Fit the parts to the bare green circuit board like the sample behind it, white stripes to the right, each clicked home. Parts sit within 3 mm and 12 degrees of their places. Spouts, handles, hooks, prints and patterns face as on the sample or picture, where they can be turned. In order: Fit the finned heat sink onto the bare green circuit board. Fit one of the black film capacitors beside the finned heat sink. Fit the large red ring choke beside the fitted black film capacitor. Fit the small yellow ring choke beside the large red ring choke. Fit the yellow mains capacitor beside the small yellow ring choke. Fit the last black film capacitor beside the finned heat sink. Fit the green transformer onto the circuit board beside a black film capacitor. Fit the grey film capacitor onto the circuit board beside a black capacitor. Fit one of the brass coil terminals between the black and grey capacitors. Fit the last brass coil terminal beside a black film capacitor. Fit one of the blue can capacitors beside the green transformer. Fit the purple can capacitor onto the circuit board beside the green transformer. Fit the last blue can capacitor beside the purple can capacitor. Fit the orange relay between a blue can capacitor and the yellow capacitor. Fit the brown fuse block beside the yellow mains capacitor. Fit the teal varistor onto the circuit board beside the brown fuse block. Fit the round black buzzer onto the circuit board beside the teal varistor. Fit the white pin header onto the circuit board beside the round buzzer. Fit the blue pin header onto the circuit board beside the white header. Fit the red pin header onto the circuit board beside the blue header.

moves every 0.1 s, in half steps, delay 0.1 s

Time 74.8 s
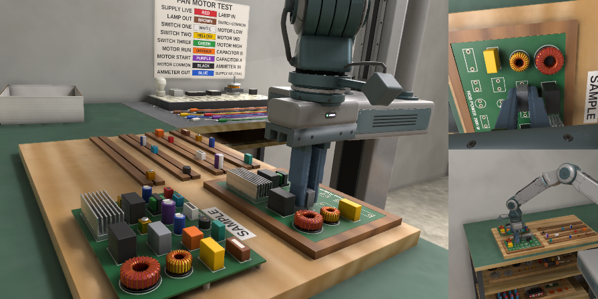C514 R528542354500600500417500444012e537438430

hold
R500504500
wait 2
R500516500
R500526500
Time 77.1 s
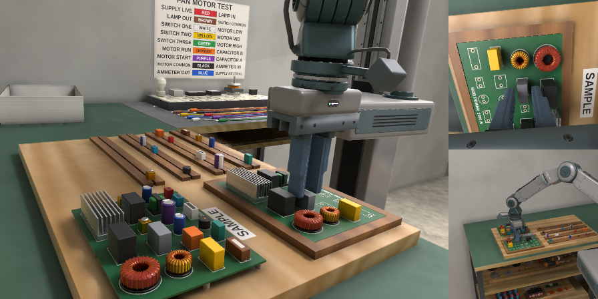C514 R528535355500600500417500444021e537435432

R453466515
R425480527
R404492536
R396498538
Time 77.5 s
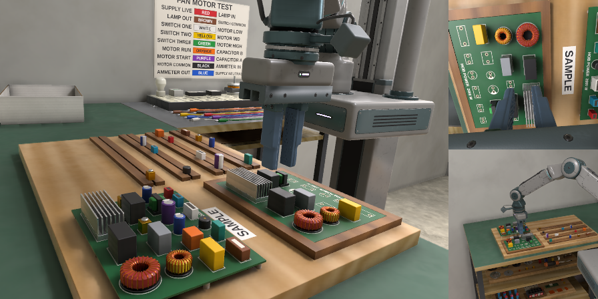C514 R514530359500600500417500444021e531432437

R392500538
R392500538
R392500538
R397504537
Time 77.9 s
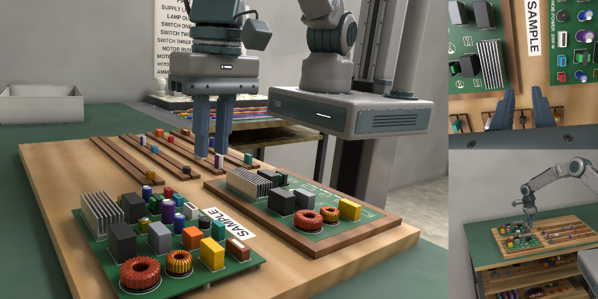C514 R492530367500600500417500444021e521435443

R409510532502498501500
R426514525
R454522518500500500500
R474524510
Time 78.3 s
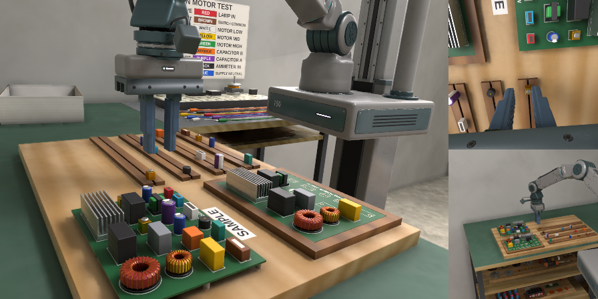C514 R476533373500600500417500444021e514440445

R491518504
hold
hold
hold
R498518503
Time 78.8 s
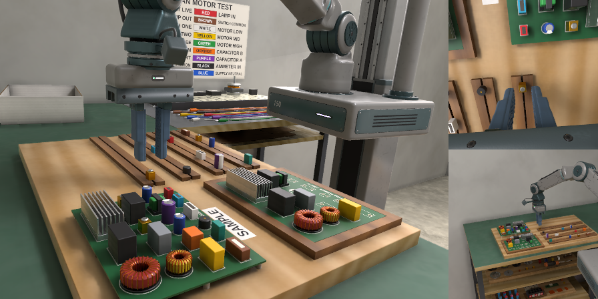C514 R475535373500600500417500444021e513441445

R498536508
R498542508
R499532502
R500518500
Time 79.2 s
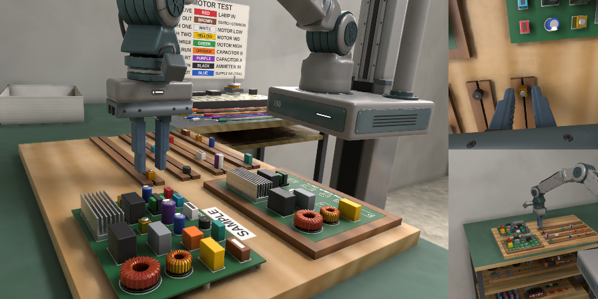C514 R475542375500600500417500444021e512445445

hold
hold
R500498500500500500479
hold
R500500500
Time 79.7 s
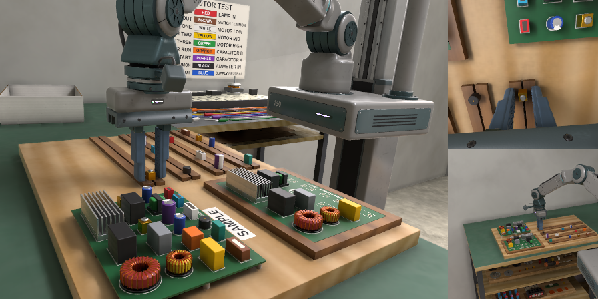C514 R475543374500600500417500444021e512445444

hold
hold
hold
hold
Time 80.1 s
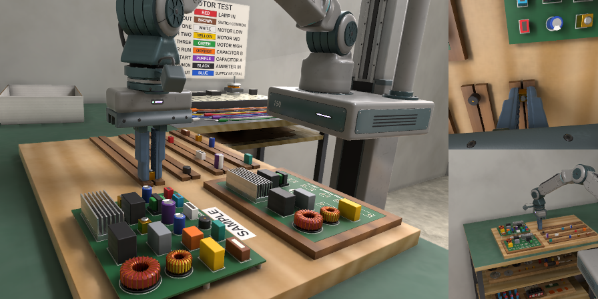C514 R475543374500600500417500444009e512445444

hold
R502476501
R507452499
R526438494
R550446489
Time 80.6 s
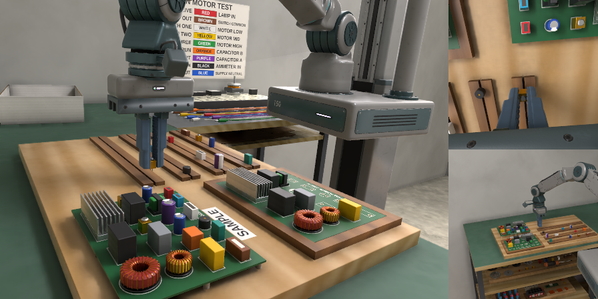C514 R477535374500600500417500444009e514440446

R578464479
R599484475
R610496472
R611500473
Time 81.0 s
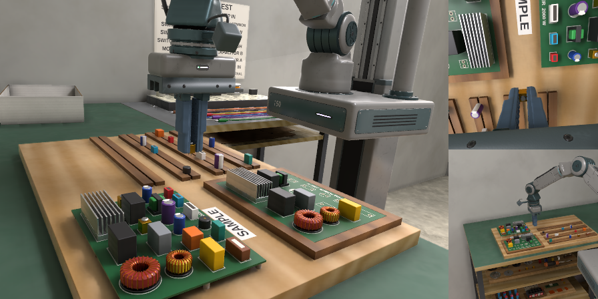C514 R496531369500600500417500444009e522432443

R606500474
R597504478
R580508480
R564512483
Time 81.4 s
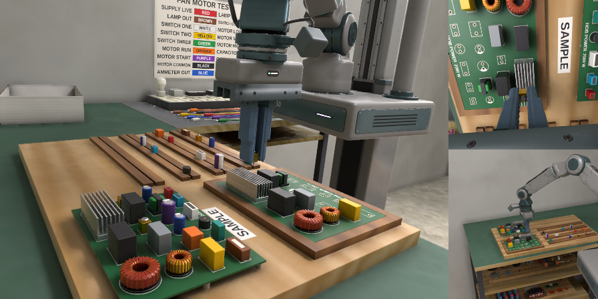C514 R516532364500600500417500444009e531429439

R543514489
R526514494
R511510497
hold
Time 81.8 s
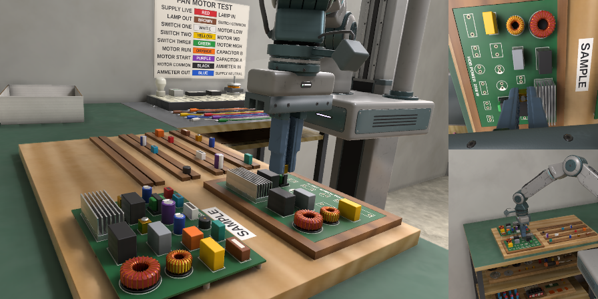C514 R522534362500600500417500444009e534430437

R500500500
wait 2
R500510500
R503520499
R503526499
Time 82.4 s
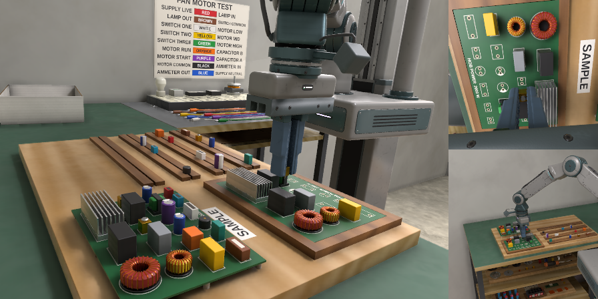C514 R522536362500600500417500444009e534431436

R503526499
R503522499
R503518499
R501514498
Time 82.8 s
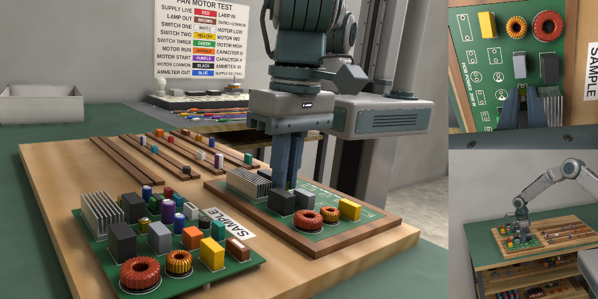C514 R523541362500600500417500444009e534433435

R500510500
R500506500
hold
hold
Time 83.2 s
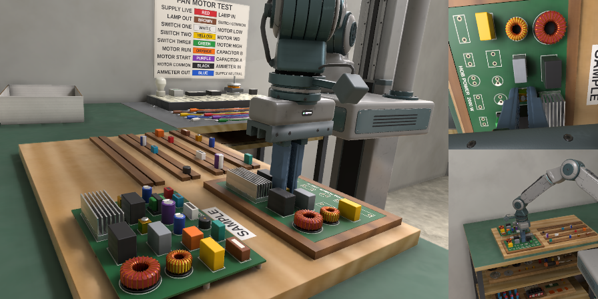C514 R523542362500600500417500444009e534434434

R499514502
R499524502
R499534502
R500542500
R500544500
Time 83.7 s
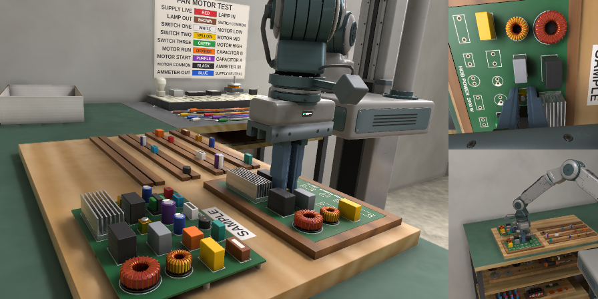C514 R523542362500600500417500444009e533435434

hold
hold
R499522502
R499504502500500500510
R499500502500500500506
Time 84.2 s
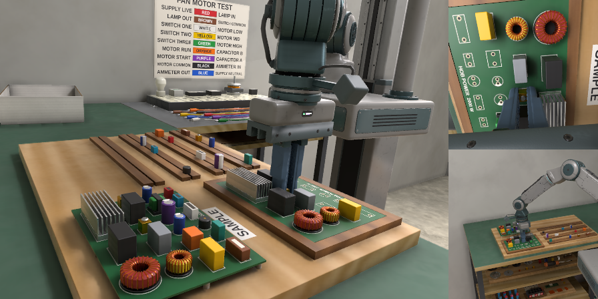C514 R523543362500600500417500444020e534434434

R500496500
hold
hold
hold
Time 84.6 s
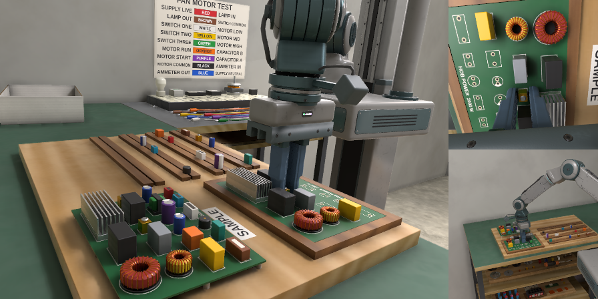C514 R523542362500600500417500444015e534434434

hold
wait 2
R499476502
R499454502
R496444507
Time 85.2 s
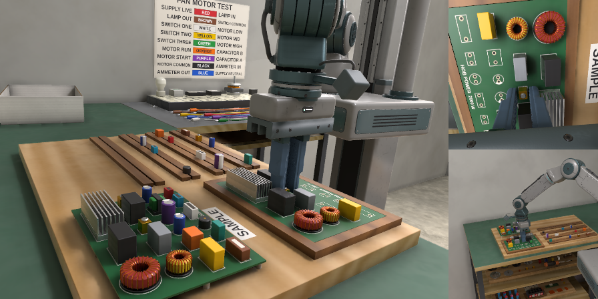C514 R523538362500600500417500444015e534431436

R493452517
R480466544
R465482575
R455492596
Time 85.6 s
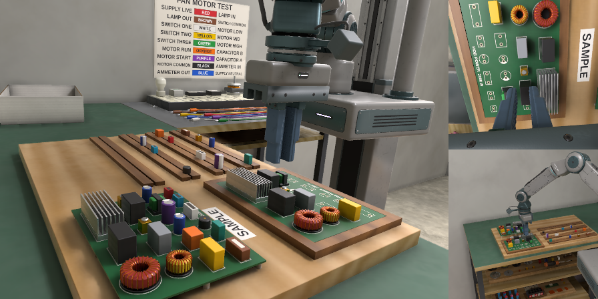C514 R519531371500600500417499444015e532423443

R453498604501500498505
R451500608
R451500608
R451500608
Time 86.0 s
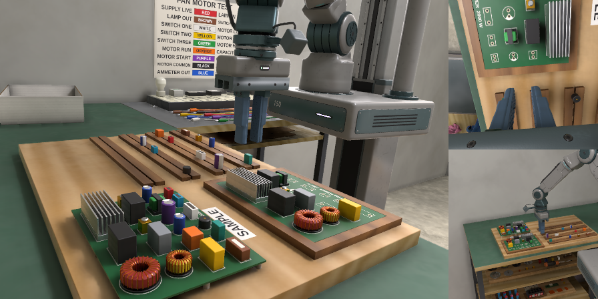C514 R509530392500600500417500444020e527413457

R453500609
R451500608
R452500606
R453500604
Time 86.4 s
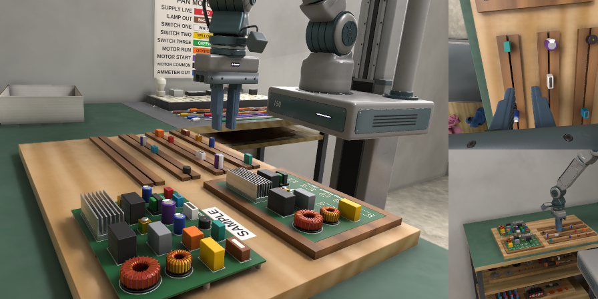C514 R499530415500600499417500444020e524407470

R454502603
R459508589
R468514574
R480522548
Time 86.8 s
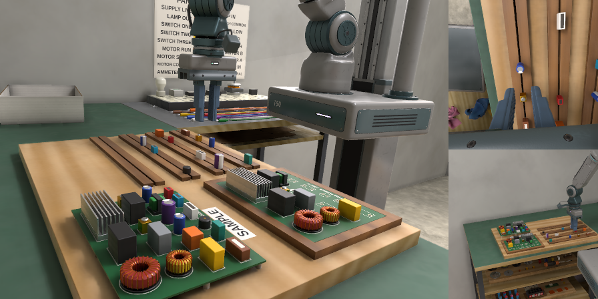C514 R491532433500600500417500444020e521405481

R487524527
R494518510
hold
hold
